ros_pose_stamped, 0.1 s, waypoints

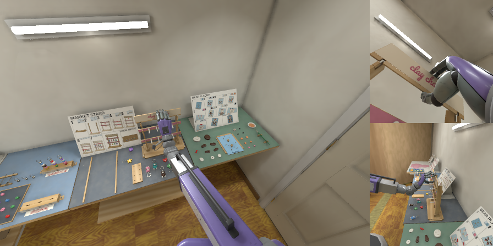R 727 346 326, 94 34 2, -2 1 100, 50, tips 15 14 122, 21 79 123, 4 78 123, -12 78 120, -28 74 108. Base. Camera 54 174 877, 74 2 -67, 2 -100 0
pose: {position: {x: 0.7274, y: 0.3457, z: 0.3257}, orientation: {x: 0.400, y: 0.574, z: 0.581, w: 0.415}}
gripper: {position: 0.0496}
thumb: {thumb_x: 0.0151, thumb_y: 0.0139, thumb_z: 0.1223}
index: {index_x: 0.0211, index_y: 0.0785, index_z: 0.1230}
middle: {middle_x: 0.0037, middle_y: 0.0784, middle_z: 0.1230}
ring: {ring_x: -0.0121, ring_y: 0.0784, ring_z: 0.1197}
little: {little_x: -0.0280, little_y: 0.0743, little_z: 0.1077}
base: {forward: 0.0000, left: 0.0000, turn_left: 0.000}

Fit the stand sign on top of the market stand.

pose: {position: {x: 0.7294, y: 0.3477, z: 0.3057}, orientation: {x: 0.400, y: 0.575, z: 0.581, w: 0.415}}
gripper: {position: 0.0355}
thumb: {thumb_x: 0.0151, thumb_y: 0.0347, thumb_z: 0.1172}
index: {index_x: 0.0208, index_y: 0.0656, index_z: 0.1215}
middle: {middle_x: 0.0039, middle_y: 0.0696, middle_z: 0.1211}
ring: {ring_x: -0.0117, ring_y: 0.0747, ring_z: 0.1194}
little: {little_x: -0.0279, little_y: 0.0750, little_z: 0.1076}
base: {forward: 0.0000, left: -0.0004, turn_left: 0.000}
